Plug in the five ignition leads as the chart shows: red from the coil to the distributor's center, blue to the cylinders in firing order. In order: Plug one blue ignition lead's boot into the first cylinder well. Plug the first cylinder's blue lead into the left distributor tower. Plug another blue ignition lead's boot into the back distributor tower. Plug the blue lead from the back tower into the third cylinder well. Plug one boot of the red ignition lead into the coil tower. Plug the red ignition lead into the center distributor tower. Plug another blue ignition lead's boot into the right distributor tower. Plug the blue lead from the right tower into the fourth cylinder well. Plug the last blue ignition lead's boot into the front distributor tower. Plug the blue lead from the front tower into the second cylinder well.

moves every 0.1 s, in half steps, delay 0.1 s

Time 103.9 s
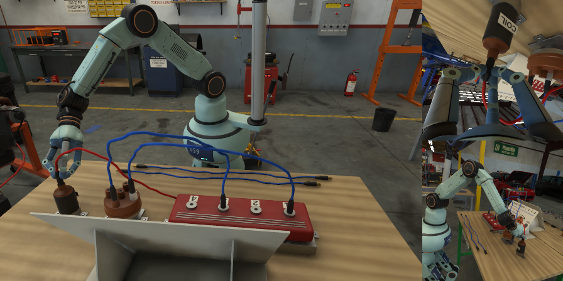C527 R390601404508562422600491502005t500480644i504502647m495504647e440504484

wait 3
R501510497
R502506499
R502500499t500526486
R500496500
hold
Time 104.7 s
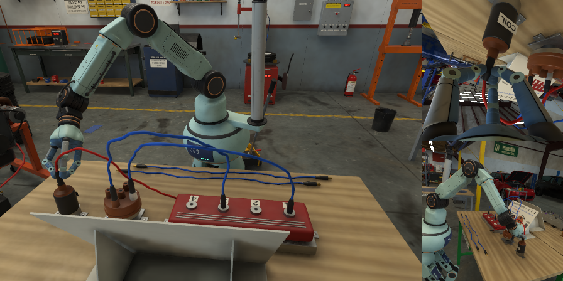C527 R390601404508563422599490502005t500479644i505502647m496504647e440504484

Rt500523488i466482468m533480468
Rt500526486i464480463m535478463
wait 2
Rt500491500i495498496m504496496
Rt500484499i503503500m496501500
R500498500t500485498
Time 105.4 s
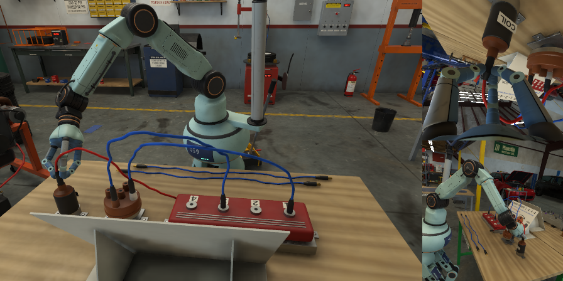C527 R390601404508563423599489502009t500475644i506501647m495503647e440504484

Rt500488500i502503500
Rt500498502
Rt500503503m499500500
Rt500505502
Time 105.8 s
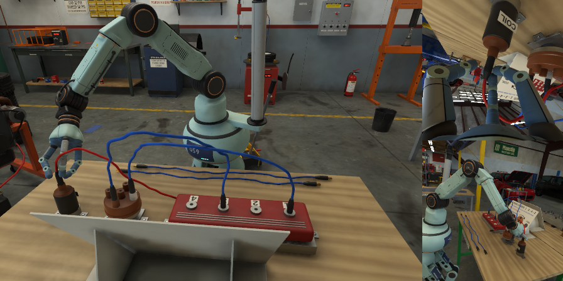C527 R390600404508563423599490502022t500462644i509505647m492505647e440504484

Rt500504501
hold
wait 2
R502500504
R501498508
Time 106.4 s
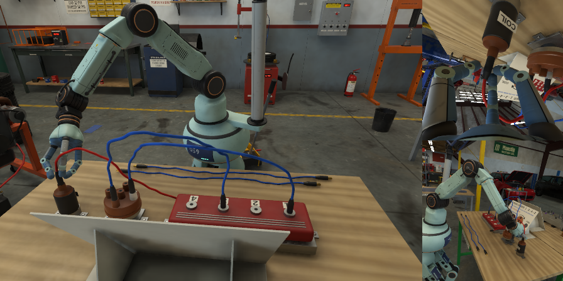C527 R390600404508563423599490502019t500467646i509505647m491505647e440504484

R502496519
R504494529501500497500t500499501
R514492542505504491500
R524494553510510483500
